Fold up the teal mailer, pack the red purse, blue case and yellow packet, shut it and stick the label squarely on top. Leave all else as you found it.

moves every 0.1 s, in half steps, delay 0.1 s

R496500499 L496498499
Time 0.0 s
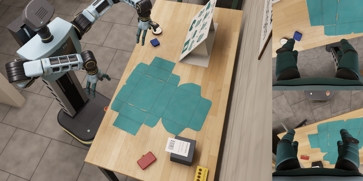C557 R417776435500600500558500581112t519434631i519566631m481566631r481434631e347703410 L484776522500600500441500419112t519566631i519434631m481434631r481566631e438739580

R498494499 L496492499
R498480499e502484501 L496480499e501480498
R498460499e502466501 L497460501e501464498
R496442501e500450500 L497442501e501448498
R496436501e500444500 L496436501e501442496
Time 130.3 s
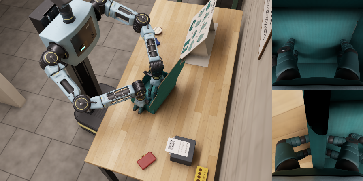C557 R473832429503600502559497581004t519488607i519509606m481509606r481489606e399775408 L496829458501600499558500581112t518566631i519434631m481434632r481566632e479759531

Lr500494502
Rt500503499i500497498m500497498r500505498
R497536501494500506500t500501499i500499499m500499499r500502499
R496534499488500511500t500499500i500501500m500501500r500499500 Lt501497501r500495501
R493536495485500514500t500497500i500503500m500503500r500497500 Li500501501
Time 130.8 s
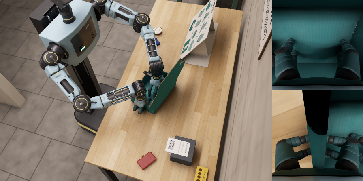C557 R473832429502600500559499581006t519488607i519510606m481510606r481488606e399775408 L496829458501600500559500581112t518566631i519434630m481434631r481566631e479759531

R492534493482500515500t500495500i500505500m500505500r500495500
R492534493483500513500t500493502i500509502m500509502r500492502
R495534496i500510502m500509502r500494502 Li500501501
Ri500509503m500509503r500496502 Lt501498502
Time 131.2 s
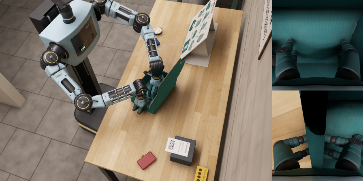C557 R472832427498600495559506581018t519482608i519516607m481516607r481483607e401774409 L496829458501600500559500581112t519566631i519433631m481433631r481566631e479759531

Ri500504502m500503502 Lr500495502
Ri500500501m500500501r500499501 Lm500500501
R497534501495500507500
Li500501501
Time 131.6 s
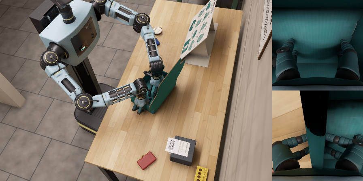C557 R472832427497600494559507581024t519480609i519520609m481520609r481480609e401774409 L496829458500600500559500581112t519566632i519434631m481434632r481566631e479759531

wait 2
R497520501496500505500t500498500i500502500m500502500r500498500 Lm500500499
R499508502499500504500t500496500i500504500m500504500r500496500 Lt500497500r500496502
R502494505502500501500
R504484508505500498500
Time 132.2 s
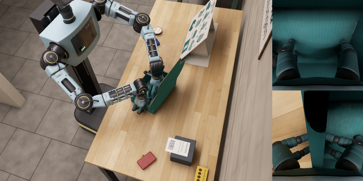C557 R472832427497600495559506581030t519477609i519523609m481523609r481477609e401774409 L496829458500600500559500581112t519566631i519434631m481434631r481566631e479759531

R504484508505500498500i500501500 Lm500501500
Li500502500
hold
hold
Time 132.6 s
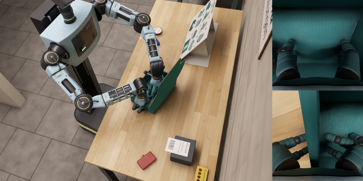C557 R473829429498600498559503581032t519476609i519524609m481524609r481476609e400774408 L496829458500600500559500581112t519566631i519434631m481434630r481566631e479759531

Lm500501501
hold
Lt500497502r500495502
hold
hold
Lm500501501
Li500502501
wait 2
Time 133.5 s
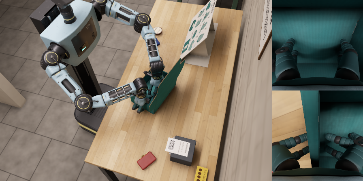C557 R473829428498600497559503581032t519476609i519524609m481524609r481476609e400774408 L496829458500600500559500581112t519566631i519434631m481434631r481566631e479759531

R497470501503500497500t500496503i500503503m500503503r500496503 L499486504t500493502i500512503m500511503r500489503
R497436501506500494500e495478477 L502454507t500477505i500536506m500535506r500465506
R497408501509500493500t500492506i500507506m500507506r500492506 L503426510t500462504i500559500m500559500r500442500
R496396501513500492500t500496504i500505504m500505504r500495504 L502408511t500460500i500561491m500562492r500439492
R493394502514500490500t500490508i500511508m500511508r500489508 L502410513t500470495i500545485m500546485r500454485
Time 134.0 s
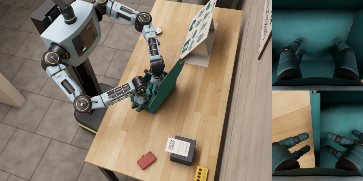C557 R473820428501600501559499581042t519471613i519528613m481528613r481471613e399771404 L497822459500600500559500581050t519538636i519472636m481472636r481528637e481755534

R494400500514500490500r500492506 L505420517t500520495i500469497m500468496r500532496
R496428499511500493500 L510430520t500525497i500456502m500458500r500542500
L514440528t500519497i500461502m500466500r500534500e512468525
Rr500499501 L525458549502500501500t500500498i500489498m500492498r500508498
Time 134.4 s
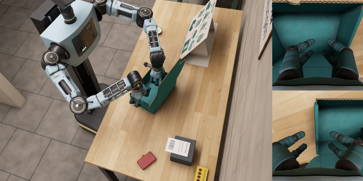C557 R472805428506599508559490580060t519462620i519538620m481538620r481462619e397767401 L498808462500600500559500581068t519545631i519461632m481460632r481540632e483750537

L539478571503500499500t500499498i500498494m500499494r500501494
L548498582505500498500t500496491i500503491m500503491r500498491
L548514582506500496500t500497491i500502491m500502491r500499491
L535528563508500496500t500496491i500503491m500503491r500497491
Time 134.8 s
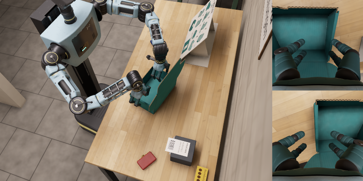C557 R472804428506599509559489580060t519462620i519538620m481538620r481462620e398767401 L505806473501600502559498581062t519540624i519461624m481461624r481539624e485749547

L520542541508500496500t500488488i500511488m500511488r500488488
L510552520508500496500t500494499i500507499m500507499r500492499
L505558510506500494500t500488497i500517495m500517495r500483495
L501562504t500496495i500506493m500506493r500494493
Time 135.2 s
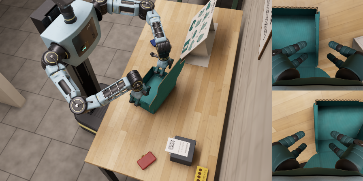C557 R472804428506599508559490580060t519462620i519538620m481538620r481462620e398767401 L509813479503600506559493581044t519530618i519471618m481471618r481529618e485751549

L501562504503500497500t500494491i500505491m500505491r500495491
L499564504t500496493i500502494m500502494r500498494
L499562504t500494496i500504497m500504497r500496497
L497546501t500495496i500507495m500507495r500493495
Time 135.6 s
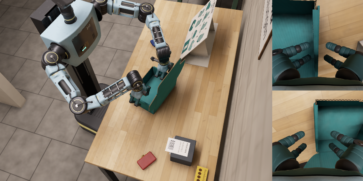C557 R472804428506599508559490580060t519462620i519538620m481538620r481462620e398767401 L509822479504600507559491581031t519524610i519477610m481477610r481523610e484756547

Lt500497499i500503499m500503499r500497499
R497498501 Lt500495498i500508496m500508496r500492496
Lt500501501i500499501m500499501r500501501
Lt500501502i500498502m500498502
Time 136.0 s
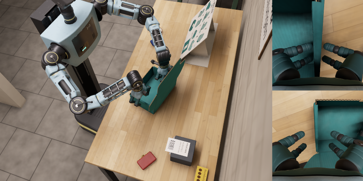C557 R472804428506599508559490580060t519462620i519538620m481538620r481462620e398767401 L509827479504600507559491581019t519518607i519483607m481483607r481516607e484757547

Lr500504502
Lt500500501
Lr500501501
R497498501
R497496503
hold
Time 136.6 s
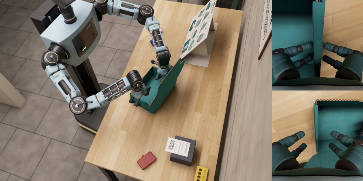C557 R472804428506599508559490580060t519462620i519538620m481538620r481462620e398767401 L509827479505600507559492581024t519520609i519480609m481480609r481520609e484757547

hold
hold
L497508501t500499500i500501500m500501500r500499500
L499516502t500498498i500503498m500503498r500497498e498502493
L499524504t500495500i500505500m500505500r500495500e498504493
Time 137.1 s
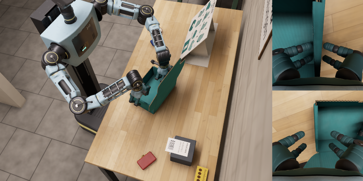C557 R472804429506599508559490580060t519462620i519538620m481538620r481462620e398767401 L509828479504600507559491581022t519519609i519481609m481481609r481519609e483757547

L499524504t500495500i500505500m500505500
L497518501t500498501i500502501m500502501r500498501
Lt500500498i500502498m500502498r500498498
Lt500499497i500505496m500505496r500495496
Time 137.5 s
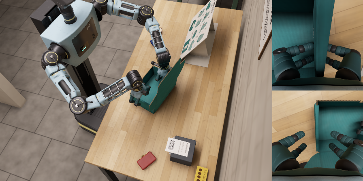C557 R472804429506599508559490580060t519462620i519538620m481538620r481462620e398767401 L509831479504600507559491581015t519515609i519484609m481484609r481516609e483758546

hold
Lt500497498i500505496m500506496r500495496
Li500504497
Lt500495499i500506497m500506497r500495498
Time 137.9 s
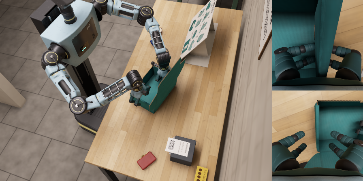C557 R472804429506599508559490580060t519462620i519538620m481538620r481462620e398767401 L509832479504600507559492581006t519512606i519490605m481489606r481511605e483758546

Lr500495498
Li500505498r500494498
Lm500505498
L499506502m500505497
L497514501
L497522501i500505497
R500500500 L499528502
